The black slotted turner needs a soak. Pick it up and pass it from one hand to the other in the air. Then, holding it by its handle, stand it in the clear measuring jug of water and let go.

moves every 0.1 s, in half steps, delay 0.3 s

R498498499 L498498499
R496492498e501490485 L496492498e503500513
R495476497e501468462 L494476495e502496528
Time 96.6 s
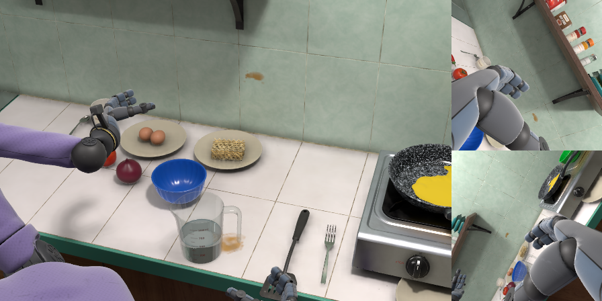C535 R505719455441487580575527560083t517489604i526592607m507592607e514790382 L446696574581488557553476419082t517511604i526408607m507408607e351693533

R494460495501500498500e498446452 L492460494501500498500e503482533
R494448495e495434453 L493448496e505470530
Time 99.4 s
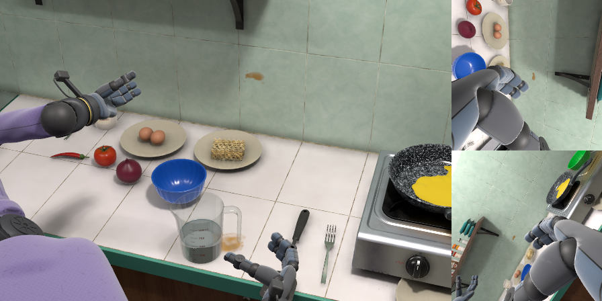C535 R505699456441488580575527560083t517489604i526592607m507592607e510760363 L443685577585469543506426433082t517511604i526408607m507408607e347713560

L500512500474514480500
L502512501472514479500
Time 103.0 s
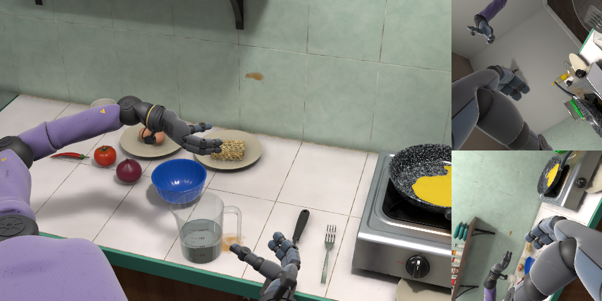C535 R507699459444480580568545558083t517489604i526592607m507592607e511759366 L486723577596519522476507597075t517505606i526414607m507414607e369728571

R507500517493500528500 L547528492471490521500t500489500i500510500m500505500e554492505
R507502517493500528500 L548530493473488522500t500502500i500503500m500502500
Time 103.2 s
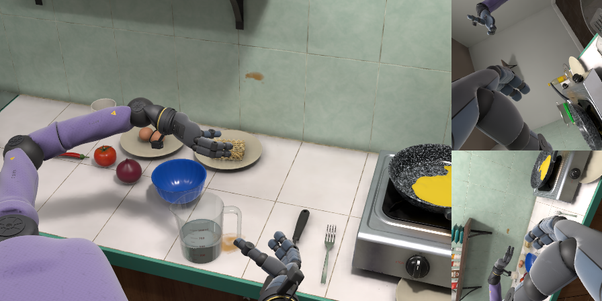C535 R508700461446476581562554557083t517489604i526592607m507592607e512759368 L492727576593529522473516595072t517502606i526414607m507414607e374728572

R507500517492500529500 L548530493476486521500t500490500i500511500m500506500
R505500516493500528500 L545530491478484522500t500501500i500502500m500501500
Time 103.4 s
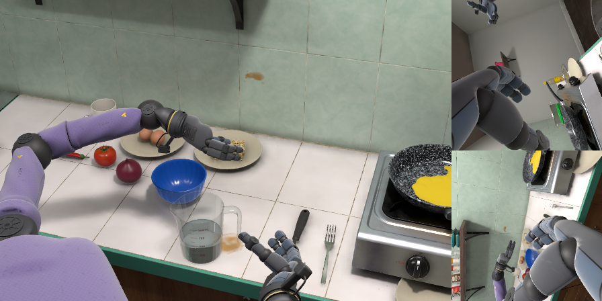C535 R509700464449473582556562555083t517489604i526592607m507592607e512758369 L497730575589540521468524592063t517497607i526417607m507417607e379727573

R505500516493502528500 L545532491477482524500t500491499i500509499m500504500
R507500517493502528500 L545532491478480522500t500505499i500501500m500500499
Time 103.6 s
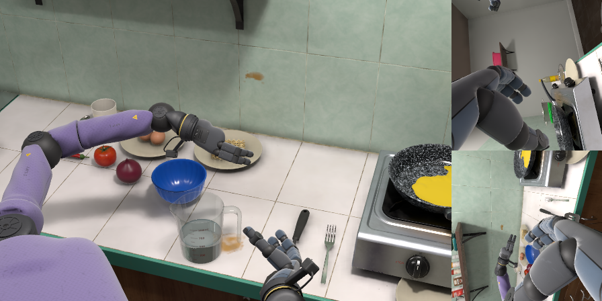C535 R510700466453469583546571553083t517489604i526592607m507592607e513757372 L504735575583551521459531586057t517494607i526421607m507421607e387726573

R509500518492502529500 L545534491479480523500t500496499i500508499m500505499
R507498517492500529500 L545534491481480524500t500504499i500501500m500501500
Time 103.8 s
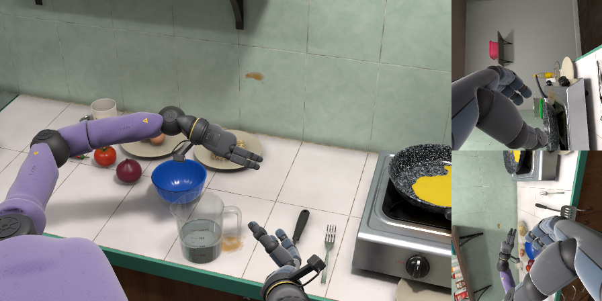C535 R511700468456467583541575551083t517489604i526592607m507592607e513756373 L508738574579558521453533582053t517492607i526423607m507423607e390725573

R505498516493500528500 L545536491481478524500t500492499i500507499m500504500
R505500516491502527500 L541538489484476523500t500501499i500501500m500501500
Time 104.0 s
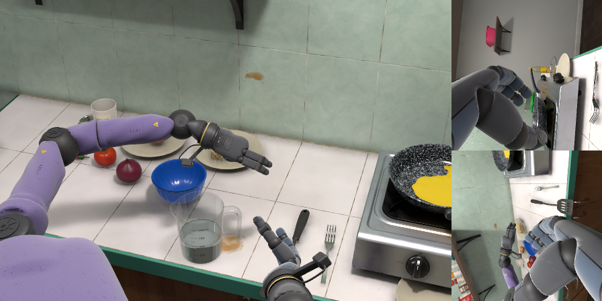C535 R512701470460465585533581549083t517489604i526592607m507592607e514755375 L513743573571567522444535575050t517491606i526425606m507425606e395724572

R506500519490502529500 L541538489484476523500t500491499i500507499m500504500
R506498519493502528500 L540540491486474524500t499500500i500502500
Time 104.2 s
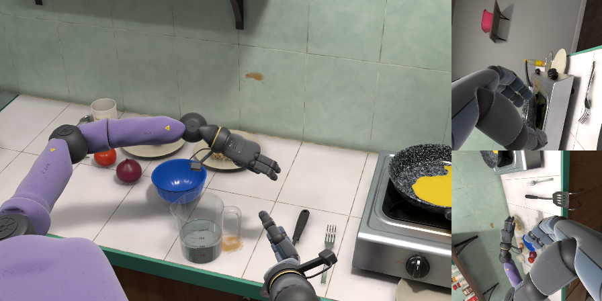C535 R513700472464463586523586546083t517489604i526592607m507592607e514754377 L518747573563575522436535568048t517491606i526427606m507427606e401721571

R507498517493502528500 L539544490487474525500t500492500i500506500m500503500
R505498516491502527500 L534544490490474524500t500500501i500503500m500503500
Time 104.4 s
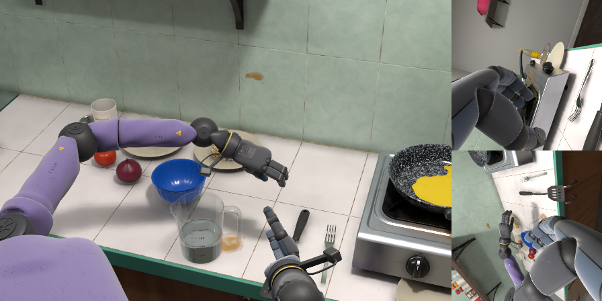C535 R514701475469463587514589543083t517489604i526592607m507592607e515753379 L522752572554581522427533560043t517488605i526429606m507429606e407719570

R503498515492502525500 L531546491492474525500t501491499i500506499m500503500
R502498514493502523500 L529546492494476524500t500502500i500501500m500501500
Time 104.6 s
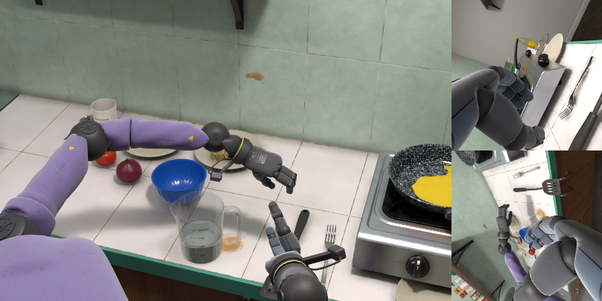C535 R515701477474462589505591541083t517489604i526592607m507592607e515752382 L526757571544587522418528550038t517486605i526432606m507432606e415716567

R503498513494502521500 L523544489496478521500
R502496510495502518500 L516542490498482517500
